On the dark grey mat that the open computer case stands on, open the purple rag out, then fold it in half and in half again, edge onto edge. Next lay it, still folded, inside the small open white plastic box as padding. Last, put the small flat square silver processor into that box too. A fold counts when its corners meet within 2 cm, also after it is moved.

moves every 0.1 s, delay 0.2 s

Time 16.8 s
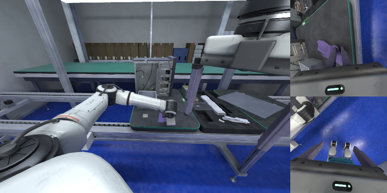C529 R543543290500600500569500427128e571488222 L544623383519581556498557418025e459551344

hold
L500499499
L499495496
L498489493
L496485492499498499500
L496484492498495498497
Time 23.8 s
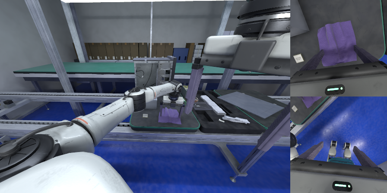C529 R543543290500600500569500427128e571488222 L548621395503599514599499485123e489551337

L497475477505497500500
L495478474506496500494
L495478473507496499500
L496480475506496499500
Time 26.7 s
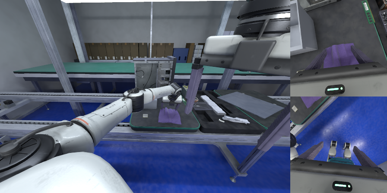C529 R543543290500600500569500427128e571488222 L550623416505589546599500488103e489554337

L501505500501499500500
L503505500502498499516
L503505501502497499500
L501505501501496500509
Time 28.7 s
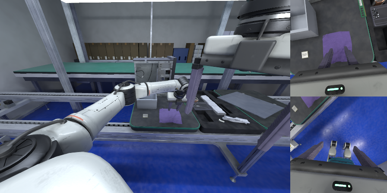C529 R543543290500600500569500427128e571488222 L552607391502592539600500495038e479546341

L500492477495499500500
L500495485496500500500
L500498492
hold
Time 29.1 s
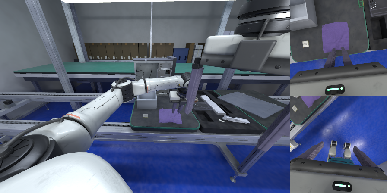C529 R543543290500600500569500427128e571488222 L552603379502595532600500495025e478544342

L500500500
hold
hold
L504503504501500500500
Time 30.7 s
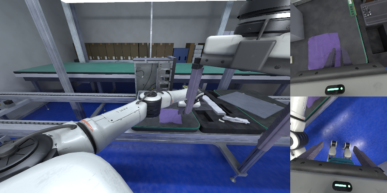C529 R543543290500600500569500427128e571488222 L569620398500589546600504493025e507553326

L500510501500500500494
L499505500
L497504500500500500487
L497504500
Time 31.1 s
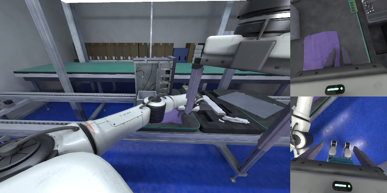C529 R543543290500600500569500427128e571488222 L570626398500588547600504493023e509555323

L497504500499500499497
L496504500
L495504500499500500495
L494504500
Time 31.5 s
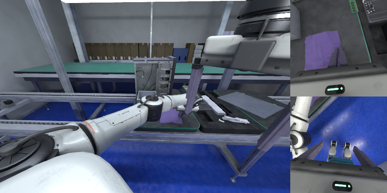C529 R543543290500600500569500427128e571488222 L569626398501588548600503492007e505555327

L495504500
hold
hold
hold
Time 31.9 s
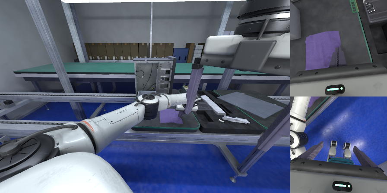C529 R543543290500600500569500427128e571488222 L568626398501588547600503492002e503555329

L496503500499500497500
L495501501499500492500
L494499501498500487500
L495497500498500483500
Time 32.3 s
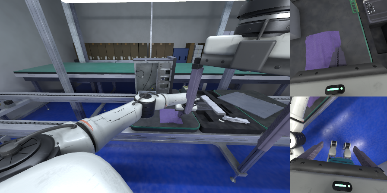C529 R543543290500600500569500427128e571488222 L567626398505588547600499492002e500555330

L495495500498500481500
L495493500498500481500
L495494500498500481500
L496494501498500481500
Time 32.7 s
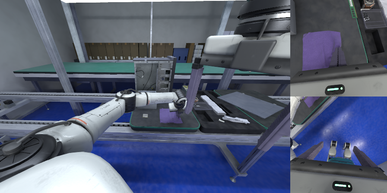C529 R543543290500600500569500427128e571488222 L565624398530584545595471492002e475557341

L496494501498500481500
L496494500498501481500
L494494500498501482500
L490494501498500484500
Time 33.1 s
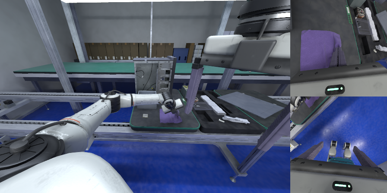C529 R543543290500600500569500427128e571488222 L563621399550575544585447494002e462560343

L482493502499500488500
L475494502500500491500
L471495501499500493500
L470497501499501495500
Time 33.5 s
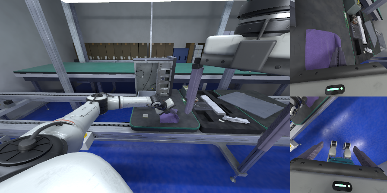C529 R543543290500600500569500427128e571488222 L557618399565563542571430494002e447562342

L469500500
L469503499500500499500
L471507499
L473510500
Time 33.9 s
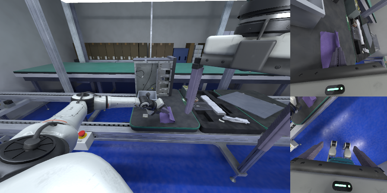C529 R543543290500600500569500427128e571488222 L543618399569559542567426495002e433560339

L478511501
L484510501
L492506501
hold
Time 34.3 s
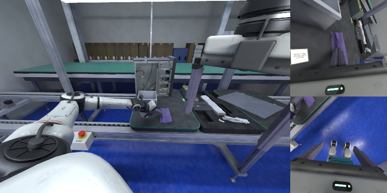C529 R543543290500600500569500427128e571488222 L532622399569559542566425495002e423557336

hold
hold
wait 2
L498500499500502500500
L496500499500503500518
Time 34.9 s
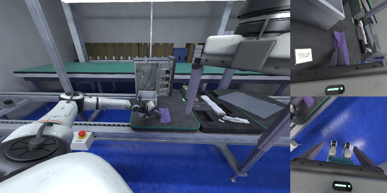C529 R543543290500600500569500427128e571488222 L531623400569559542567426495002e423557336

L496499499e498494500
hold
L500500500
hold
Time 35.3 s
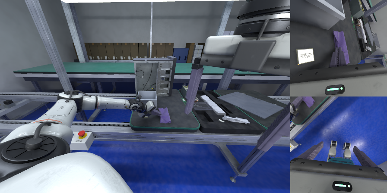C529 R543543290500600500569500427128e571488222 L530622399570559540566426493002e422556336

hold
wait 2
L499499500
L495495497
L490491494
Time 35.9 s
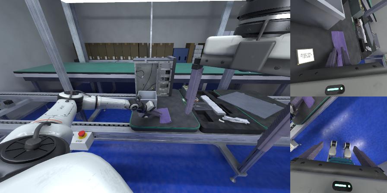C529 R543543290500600500569500427128e571488222 L530623399570559540566426493020e423556336

L488487491500502501500
L488484489501504503500
L492487492503508505500
L497493496504513508500
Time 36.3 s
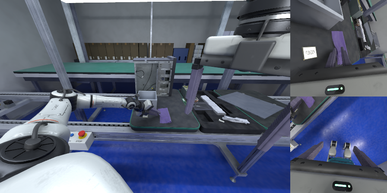C529 R543543290500600500569500427128e571488222 L525617395570560538568427491020e417552333

L501496497504516509500
L502496496504516509500
L502495497505516509500
L502496497505516509503
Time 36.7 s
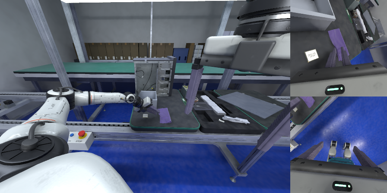C529 R543543290500600500569500427128e571488222 L524615394570566528572435474020e417551333

L502495497504516509500
L502495497504515509500
L503495497505515509500
L502496497505516509500
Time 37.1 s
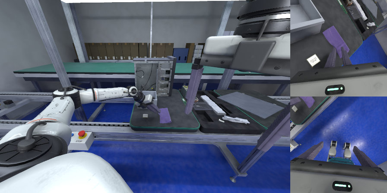C529 R543543290500600500569500427128e571488222 L525612393565574516571448452023e421552336

L502496497504516509500
L503495497504515509500
L503495497505515509500
L502495497505515510500
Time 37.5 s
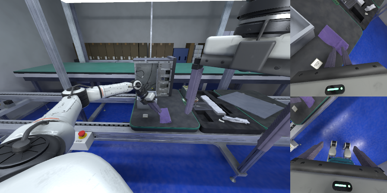C529 R543543290500600500569500427128e571488222 L526610391558581506563461433023e428552339

L503495497505515510500
L503496497505515509500
L502496497504516509500
L502495498504516509500
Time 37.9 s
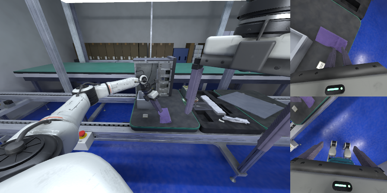C529 R543543290500600500569500427128e571488222 L528608389545590500548476415023e439551342

L503495497504515509500
L503495497505515509500
L503496497505515509500e521490503
L503496497504515509503
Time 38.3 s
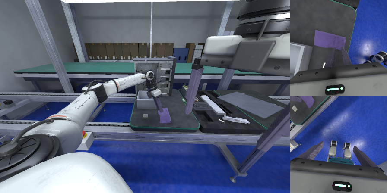C529 R543543290500600500569500427128e571488222 L529606388531595497528487405023e449548344

L502495497504515509500
L502496497505515509500
L502496497504513508500
L502497498503511507500
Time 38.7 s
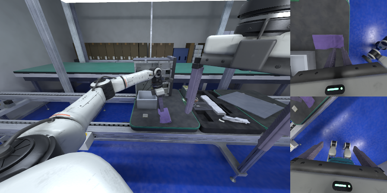C529 R543542290500600500569500427128e571488222 L530603387517598497506496400026e458544345

L502497499502508505500
L501498499502505503500
L500499499501503502500
hold
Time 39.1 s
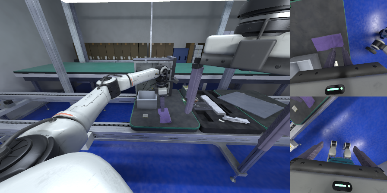C529 R543542290500600500569500427128e571488222 L530602386509600499493500400026e463543344

hold
L500501501500497499500
L500502501500494499500
L499503501500492500500
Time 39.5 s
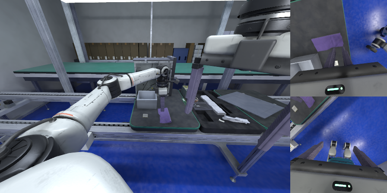C529 R543542290500600500569500427128e571488222 L530602386508600499492500400026e463542344

L499503502500489500500
L499504504500485500500
L499505504500483500500
L499506504500483500500
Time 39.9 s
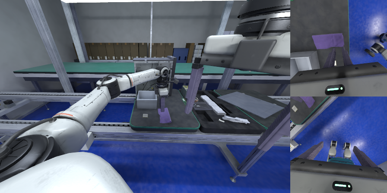C529 R543542290500600500569500427128e571488222 L530603387509600501507500400026e462543344

L499505504500482500500
L499505504500482500500
L499505503500482500500
L498505504500482500500
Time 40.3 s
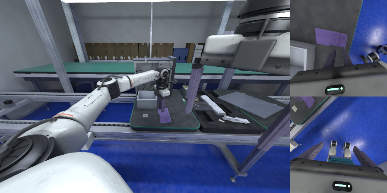C529 R543542290500600500569500427128e571488222 L530606389508600503534500406026e462544344

L498505504500482500500
L499505504500482499500
L500505504500482499500
L499505504500482500500
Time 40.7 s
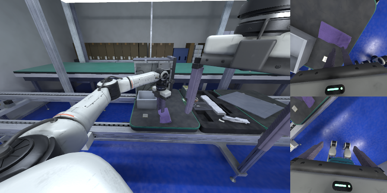C529 R543542290500600500569500427128e571488222 L529608390507600505559500419026e462545344

L499505504500482500500
L499505504500482500500
L499505503500482500500
L499505503500482500500
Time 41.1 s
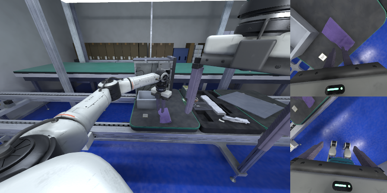C529 R543542290500600500569500427128e571488222 L529610392506600507579500439026e463546344

L499505504500483500500
L499506504500483500500
L499506504500482500500
L498505504500482500500
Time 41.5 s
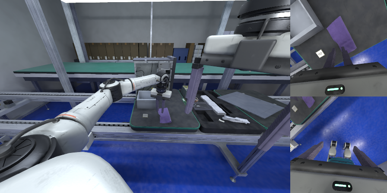C529 R543542290500600500569500427128e571488222 L528613394503600508594500466026e465547344

L499505503500482500500
L500505503500483500500
L499506503500484500500
L499511503500488500500
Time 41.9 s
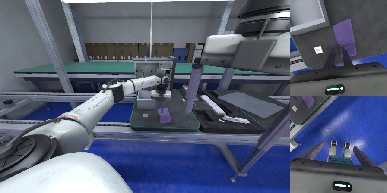C529 R543542290500600500569500427128e571488222 L528615395501600509599500490026e467547344

L499516503500493500500
L500518501
L500517500
L500514500
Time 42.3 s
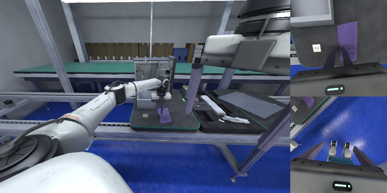C529 R543542290500600500569500427128e571488222 L527620396500600509600500506026e469549343

L500511500500500500490
L502506500
L504502500500500500483
L505500501
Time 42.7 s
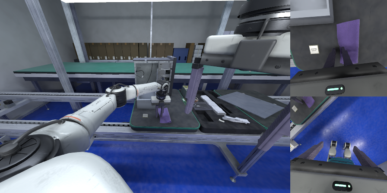C529 R543542290500600500569500427128e571488222 L527626396500600509600500506026e469552343

L505499501500500500484
L505500500
L504500500
hold
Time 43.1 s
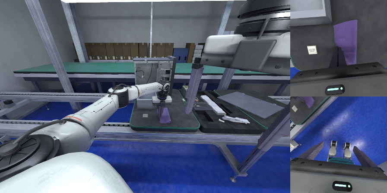C529 R543542290500600500569500427128e571488222 L529626397500600509600500506002e472552343

hold
hold
L501499500501500495500
L502497500501501491500
L503495501501502487500
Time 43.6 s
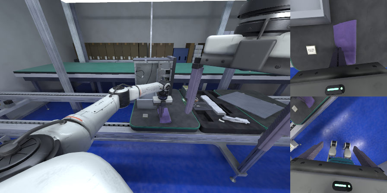C529 R543543290500600500569500427128e571488222 L530626397501600509600499506002e471553343

L504494501502501484500
L504494501502501483500
L504493501502502483500
L505493501502502483500
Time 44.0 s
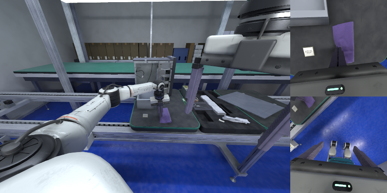C529 R543543290500600500569500427128e571488222 L531624397518598511598481504002e459554344

L505494501502502483500
L507494502501503483500
L509493502499504483500
L510493502499505484500
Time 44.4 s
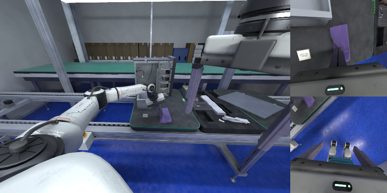C529 R543542290500600500569500427128e571488222 L534621397543589514590457500002e445556343

L510493503499505484500
L506495503499505486500
L500499503500504488500
L491506502500502493500
